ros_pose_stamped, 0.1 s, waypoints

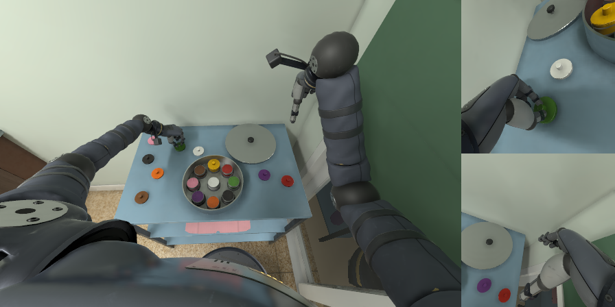R 573 -53 372, 0 0 -100, 100 0 0, 96, tips 15 -12 123, 21 106 124, 4 106 125, -13 107 122, -28 104 102. L 569 418 23, 0 0 -100, -77 64 0, 0, tips 15 -36 124, 16 -58 125, 7 -44 70, -10 -40 61, -21 -40 55. Base. Camera 119 20 719, 55 15 -82, 27 -96 0
right_pose: {position: {x: 0.5732, y: -0.0535, z: 0.3721}, orientation: {x: -0.707, y: -0.707, z: 0.000, w: 0.000}}
right_gripper: {position: 0.0960}
right_thumb: {thumb_x: 0.0149, thumb_y: -0.0120, thumb_z: 0.1231}
right_index: {index_x: 0.0211, index_y: 0.1057, index_z: 0.1242}
right_middle: {middle_x: 0.0039, middle_y: 0.1063, middle_z: 0.1253}
right_ring: {ring_x: -0.0125, ring_y: 0.1067, ring_z: 0.1216}
right_little: {little_x: -0.0282, little_y: 0.1044, little_z: 0.1022}
left_pose: {position: {x: 0.5688, y: 0.4182, z: 0.0233}, orientation: {x: -0.422, y: 0.906, z: 0.002, w: 0.001}}
left_gripper: {position: 0.0000}
left_thumb: {thumb_x: 0.0149, thumb_y: -0.0359, thumb_z: 0.1239}
left_index: {index_x: 0.0161, index_y: -0.0581, index_z: 0.1250}
left_middle: {middle_x: 0.0066, middle_y: -0.0436, middle_z: 0.0696}
left_ring: {ring_x: -0.0096, ring_y: -0.0402, ring_z: 0.0614}
left_little: {little_x: -0.0208, little_y: -0.0400, little_z: 0.0553}
base: {forward: 0.0000, left: 0.0000, turn_left: 0.000}

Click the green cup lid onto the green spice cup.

right_pose: {position: {x: 0.5737, y: -0.0538, z: 0.3716}, orientation: {x: -0.707, y: -0.707, z: 0.000, w: 0.000}}
left_pose: {position: {x: 0.5508, y: 0.3715, z: 0.0733}, orientation: {x: -0.422, y: 0.906, z: 0.002, w: 0.001}}
left_thumb: {thumb_x: 0.0167, thumb_y: -0.0490, thumb_z: 0.1198}
left_index: {index_x: 0.0181, index_y: -0.0452, index_z: 0.1201}
left_middle: {middle_x: 0.0067, middle_y: -0.0437, middle_z: 0.0649}
left_ring: {ring_x: -0.0096, ring_y: -0.0411, ring_z: 0.0571}
left_little: {little_x: -0.0211, little_y: -0.0408, little_z: 0.0523}
base: {forward: 0.0000, left: 0.0000, turn_left: -0.001}
